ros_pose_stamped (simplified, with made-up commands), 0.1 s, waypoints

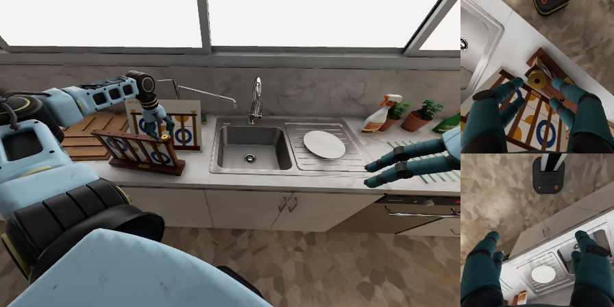R 380 -157 1403, 0 0 -100, 0 100 0, 112, tips 19 -66 131, 19 66 131, -19 66 131, -19 -66 131. L 408 570 1174, 0 -1 -100, -91 41 -1, 42, tips 19 29 131, 19 -29 131, -19 -28 131, -19 28 131. Base. Head 32 49. Camera 120 43 1630, 56 34 -75, 52 -85 0
right_pose: {position: {x: 0.3804, y: -0.1567, z: 1.4030}, orientation: {x: 0.000, y: -1.000, z: 0.000, w: 0.001}}
right_gripper: {position: 0.1117}
right_thumb: {thumb_x: 0.0186, thumb_y: -0.0659, thumb_z: 0.1312}
right_index: {index_x: 0.0186, index_y: 0.0657, index_z: 0.1312}
right_middle: {middle_x: -0.0186, middle_y: 0.0657, middle_z: 0.1312}
right_ring: {ring_x: -0.0186, ring_y: -0.0657, ring_z: 0.1312}
left_pose: {position: {x: 0.4080, y: 0.5704, z: 1.1737}, orientation: {x: 0.543, y: -0.840, z: 0.004, w: 0.000}}
left_gripper: {position: 0.0419}
left_thumb: {thumb_x: 0.0188, thumb_y: 0.0291, thumb_z: 0.1308}
left_index: {index_x: 0.0186, index_y: -0.0291, index_z: 0.1313}
left_middle: {middle_x: -0.0186, middle_y: -0.0284, middle_z: 0.1314}
left_ring: {ring_x: -0.0186, ring_y: 0.0281, ring_z: 0.1308}
base: {forward: 0.0000, left: 0.0000, turn_left: 0.000}
head: {pan: 0.550, tilt: 0.849}

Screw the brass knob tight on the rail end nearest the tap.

right_pose: {position: {x: 0.3805, y: -0.1574, z: 1.4029}, orientation: {x: 0.000, y: -1.000, z: 0.000, w: 0.000}}
left_pose: {position: {x: 0.3961, y: 0.5715, z: 1.1736}, orientation: {x: 0.787, y: -0.617, z: 0.003, w: 0.000}}
left_thumb: {thumb_x: 0.0188, thumb_y: 0.0289, thumb_z: 0.1308}
left_middle: {middle_x: -0.0186, middle_y: -0.0283, middle_z: 0.1315}
left_ring: {ring_x: -0.0186, ring_y: 0.0276, ring_z: 0.1303}
base: {forward: 0.0003, left: -0.0005, turn_left: 0.001}
head: {pan: 0.542, tilt: 0.849}
